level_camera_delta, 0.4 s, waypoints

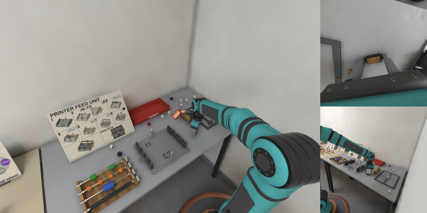R 227 774 724, 0 100 0, -50 0 -87, 53. Camera 793, -1 61 79, 100 1 0

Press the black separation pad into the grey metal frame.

R500500500500500500475
